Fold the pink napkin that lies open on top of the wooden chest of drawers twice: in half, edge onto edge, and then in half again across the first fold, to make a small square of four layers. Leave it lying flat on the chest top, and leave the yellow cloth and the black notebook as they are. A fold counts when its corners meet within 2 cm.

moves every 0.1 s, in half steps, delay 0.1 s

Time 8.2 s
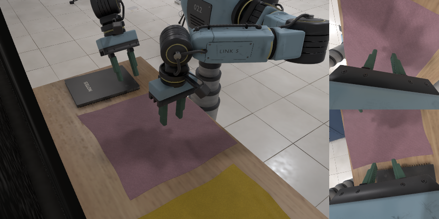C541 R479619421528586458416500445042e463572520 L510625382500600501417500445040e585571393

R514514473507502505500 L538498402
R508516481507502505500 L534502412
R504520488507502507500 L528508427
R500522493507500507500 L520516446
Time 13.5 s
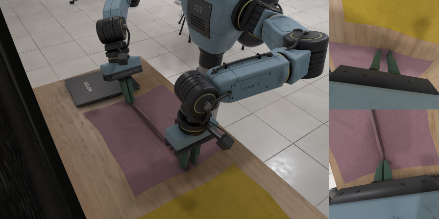C541 R480635413523590464415500447002e473582507 L519636356500600500415500447019e585579391

L500508500
L498510499
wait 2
L500510500500500500492
hold
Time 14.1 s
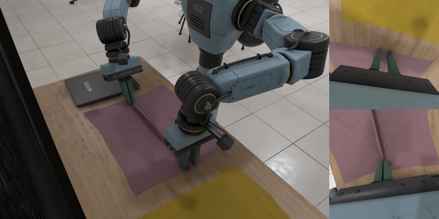C541 R480635413522590463415500447002e473582507 L519636356500600499416499447019e586579391

L498510499501500498493
L499510497503500499495
L499510497502500501497
L501510498500500500497
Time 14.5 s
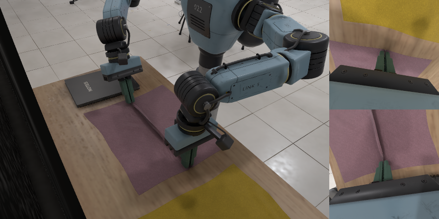C541 R480635413523590463415500447002e473582507 L519636356500600500415500447003e586579391

hold
hold
hold
hold
R495480497498498511500 L496480495495500507500
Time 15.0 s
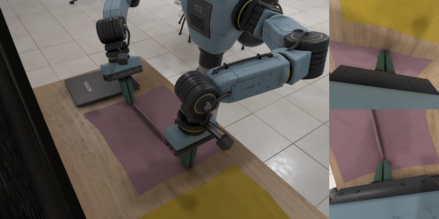C541 R480635413523590463415500447002e473582507 L519636356499600500415499447002e586579391

R491450492492498519500 L490450493490500515500
R491424492487498523500 L488424492487500523500
R490418493487500523500 L490418493487500523500
R487418491488500521500 L488420492487500523500e528478505
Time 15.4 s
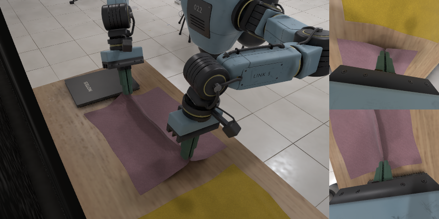C541 R478624412511590458417485447002e473575509 L517625355487599492416485447002e591577392

R488422492486500520500 L487424494486500520500
R490424493485500521500 L490424493485500521500
R488424492485500521500 L488424492485500521500
R472424481487500523500 L472424481487500523500
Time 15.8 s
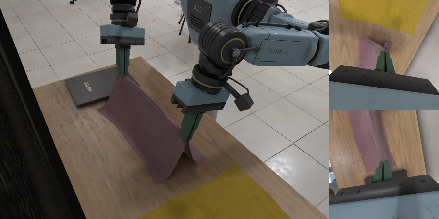C541 R476606410497586449421467449002e475563512 L515608354472594482420467450002e597574393

R453426470487500523500 L453426470487500523500
R451444469486500520500 L448444469488500518500
R463472477489500516500 L463472477489500516500
R501516498493500510500 L502518501492500512500e533512498
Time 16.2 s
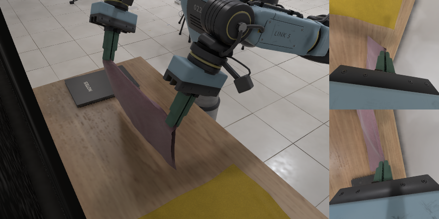C541 R467593405484579441427450453002e479559511 L506594348459587474426451453002e594571393

R540560523 L542560524
R559580538499500502500 L559578538
R559582541e497472522 L559582538
R551572532e506478512 L551572532
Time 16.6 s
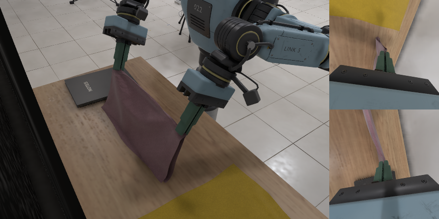C541 R475605410481577439429446455002e476556516 L514606353455585471428447455002e606577393

R546562529 L546562529
R542552527 L541552528
R543550530 L541550528
R547550530 L547550530
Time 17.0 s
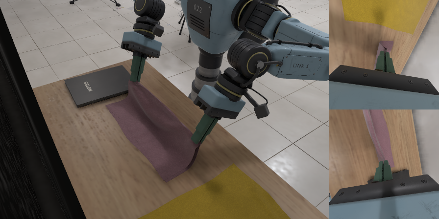C541 R485618416482577439429447454002e478552517 L524620360456585472428447455002e618586396

R553550532e515494493 L553548532
R555544536e506502495 L555544536
R557538537e507500493 L554540537
R547530530 L547532530
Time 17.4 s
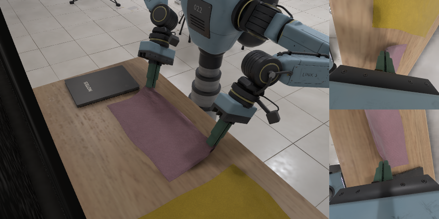C541 R496628423482577439429447454002e481550517 L535630367456585472428447455002e630594401

R536524522 L537524523
R519516511 L521514512
L505506503
R500500500
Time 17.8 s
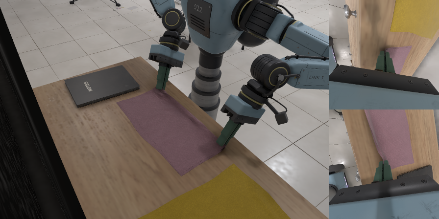C541 R503633427482577439429447454002e482550515 L542634371456585472428447455002e638598407

hold
hold
R500500500500500500513 L500500500500500500513
hold
hold
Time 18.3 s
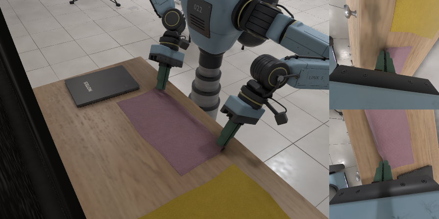C541 R503633427482577439429447454003e482550515 L542634371456585472428448454010e638598407

hold
R502498501502500497500 L502496501501500498500
R507486505510502485500 L507486505510500485500
R512478508519502469500 L513476506520500470500
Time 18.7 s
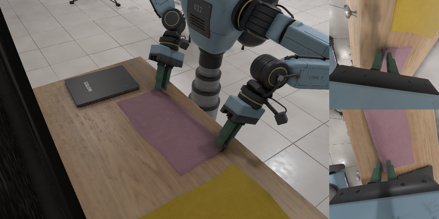C541 R503633427483578440428448454015e482550515 L542634371456586472428448454015e638598406

R516490511525500457500 L515490510526500459500
R521512515527498453500 L520512514529500454500
R521524512526500455500 L520524514528500456500
R518524510524500461500 L516522511524500461500
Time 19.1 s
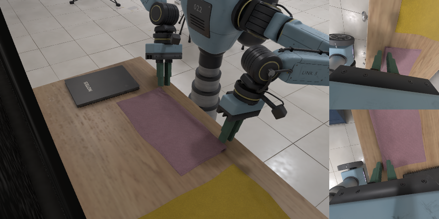C541 R506631430506589454418478448015e473557518 L545632373481598489417478448015e627591400

R511514505516500477500 L510514507514500476500
R505502503 L503502502
R504478501 L503480499
R497460501 L498460499499504502532
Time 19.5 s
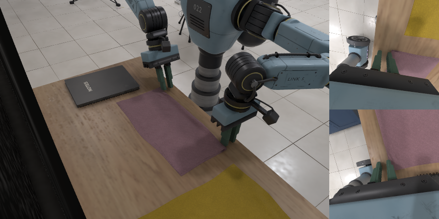C541 R509634431523591465415500447015e468567517 L548635375500600500415500447015e620588396

R486456500 L488458504500526500500
R477458501500498500503 L474466509500548500540e479476495
R466462503 L454472517500560500540
R458466505500498500505 L438476523500562500540
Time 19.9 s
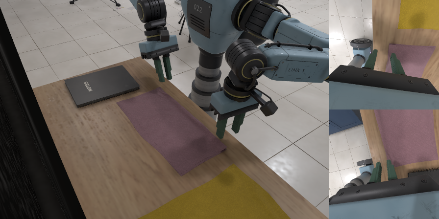C541 R506625431522591465416500446018e467564519 L545628376500600500407500463045e617585395

R446470504 L424484530501562498540
R442474504500500500505 L417488533500562500536
R437480503500500500500 L412490532502562501500
R441488505500498500507 L414496533502560501500
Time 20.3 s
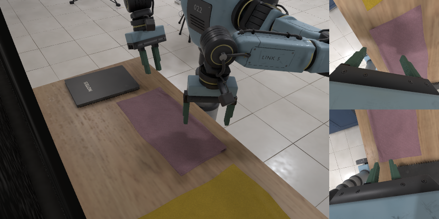C541 R495618432523591465416500446028e464564523 L530623382500600500400500510102e604579393

R445494506 L421502530500560500500e430478500
R451498505500500500507 L431506526499562502500
R459504503500500500500 L450510519499562502500
R467510502500498500500 L468516512502556501500
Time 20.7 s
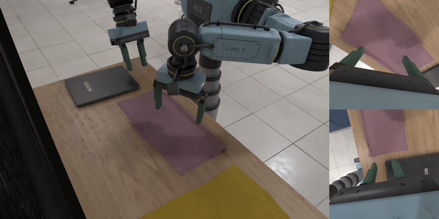C541 R483616433523591465416500445042e461566526 L513623388500600500415500553110e588574392

R480508501 L485522504502536501500
L496524502
L502520501
L500512500
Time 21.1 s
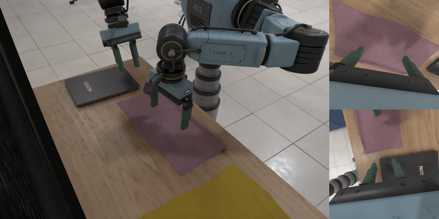C541 R479618434524591465417500444042e459568527 L508628390500600500433500574110e584576392

R500502500 L500506500
hold
hold
hold
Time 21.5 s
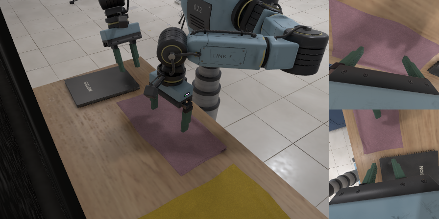C541 R479618434523591465417500444042e459568527 L508629390500600500433500574110e584577392

L500502500
L501512503498494499500
L504522505498488499500
L504530505
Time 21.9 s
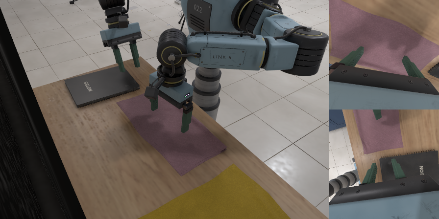C541 R479618434523591465417500444042e459568527 L508631391500600500431500572110e584577392

L502530501
L500522500
L500512500
L500506500
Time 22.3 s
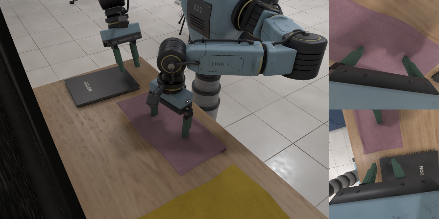C541 R479618434523591465417500444042e459568527 L509636391500600500429500570109e584580391

L500506500
hold
hold
hold
L500506500499492497500
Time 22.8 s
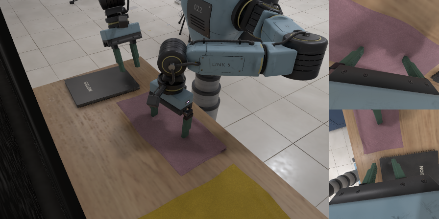C541 R479618434523591465417500444042e459568527 L509636391499600500429500570109e584580391

L498506503499476497500
L497506501499464497500
L501506488499460497500
L502506482499462497500
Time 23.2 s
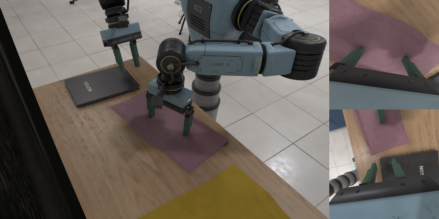C541 R479618434523591465417500444042e459568527 L508636391500600501417500556110e584580391

R499500497 L501506484498462499500
L496508488498460499500
L494506491499460497500
L489506498499460497500
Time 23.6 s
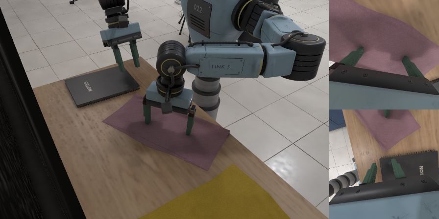C541 R479618434523591465417500444042e459568527 L508636388500600501405500531110e583580391

L486508500499460497500
L483508503499462497500
L483506507499462497500
L482506512499460497500
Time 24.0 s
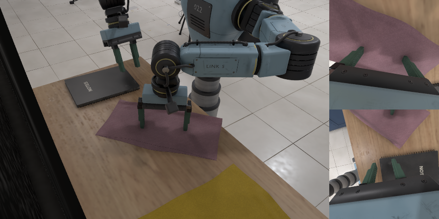C541 R479618434523591465417500444042e459568527 L504636389500600501400500503109e580580391

L480508515499460497500
L479506520499462497500
L479506524499462497500
L479506527501462498500
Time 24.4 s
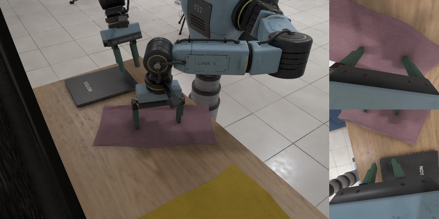C541 R479618433523591465417500444042e459568527 L500636392500600500403500474109e576580392

R500500500 L478506531501462498500
L478506536501462498500
L476506539501462498500
L477506537501462498500
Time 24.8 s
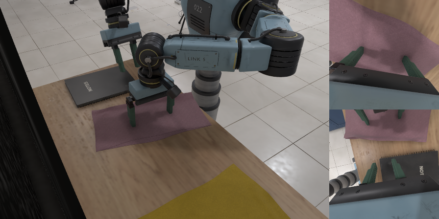C541 R479618433523591465417500444042e459568527 L495636399500600500415500448110e572579393

L481506531501462498500
L486506520501470498500
hold
hold
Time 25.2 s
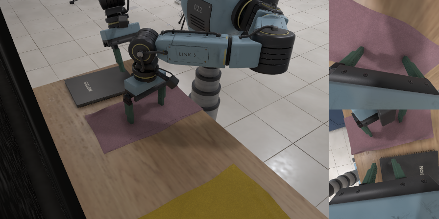C541 R479618434523591465417500444042e459568527 L492637404500600500429500429110e567579394

hold
R504502481 L505488496
R509504462 L509470487503500499490
R516506448 L514454473508506506460
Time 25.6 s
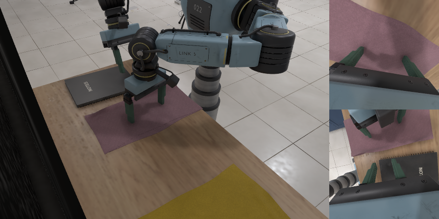C541 R479618431523591465417500445042e460569525 L492635404500600501429501429110e567579394

R517508446500500500497 L520448460514512512460
R516510445 L528458449515516513460
R515514447 L532472447515516513460e546504490
R512522455 L527492458519518515471e540510491
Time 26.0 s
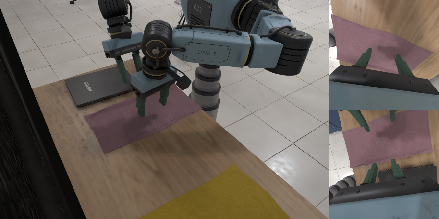C541 R483620419524591465417501444039e468573514 L497625395493599511423501436060e575578393

R509524465 L518506474519518515500
R505528482 L509518487512512511500
R502526494 L502522497
R497520501 L499518502
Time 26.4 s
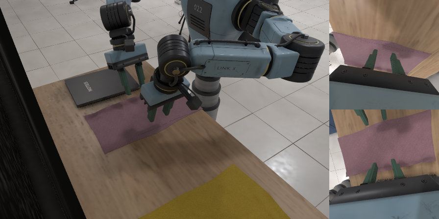C541 R485626413524591465417500444039e475578507 L501627389485596522417500444038e582581391

R497512501 L499512502
L500506500
hold
L500500500
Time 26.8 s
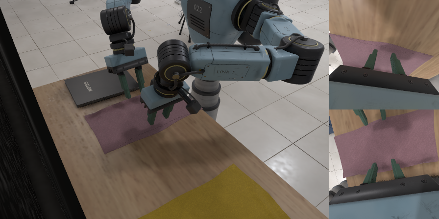C541 R484628413523591465417500445039e475579507 L501629390485596522417500444038e583582391

hold
R500502500 L498502499
R496512502 L498512496498502499500
R491526503498502499500 L496524495
R492534502 L498530496
R497534501 L498530499
